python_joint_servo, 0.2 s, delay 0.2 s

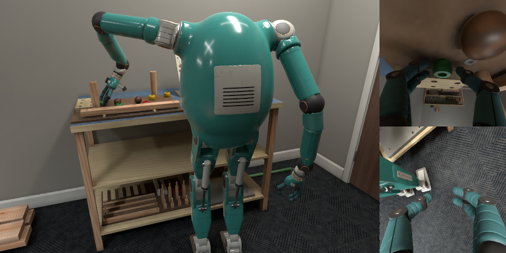R joints -33 17 -15 52 136 -15 -15, -99 -324 413, 30 13 -94, -24 -95 -21, 39, tips 0 -29 145, 12 28 147, -12 28 147. L joints 91 86 -124 97 74 -67 54, 343 596 836, -16 52 -84, -96 -28 1, 52, tips 0 35 146, 12 -34 147, -12 -34 147. Torso joints 484. Base. Camera -1124 303 1237, 92 -12 -37, -14 -99 -1
right.servo_j([-0.573, 0.303, -0.254, 0.903, 2.377, -0.258, -0.254])
right.gripper.move(0.039)
right.move_thumb(0.000, -0.029, 0.145)
right.move_index(0.012, 0.028, 0.147)
right.move_middle(-0.012, 0.028, 0.147)
left.servo_j([1.581, 1.495, -2.161, 1.694, 1.285, -1.166, 0.934])
left.gripper.move(0.052)
left.move_thumb(0.000, 0.035, 0.146)
left.move_index(0.012, -0.034, 0.147)
left.move_middle(-0.012, -0.034, 0.147)
torso.move(0.484)
base.move(0.000, 0.000, 0.000)

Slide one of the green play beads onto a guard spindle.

right.gripper.move(0.040)
right.move_index(0.012, 0.028, 0.146)
right.move_middle(-0.012, 0.028, 0.146)
left.servo_j([1.578, 1.493, -2.161, 1.692, 1.284, -1.162, 0.936])
left.gripper.move(0.040)
left.move_thumb(0.000, 0.029, 0.146)
left.move_index(0.012, -0.028, 0.147)
left.move_middle(-0.012, -0.029, 0.147)
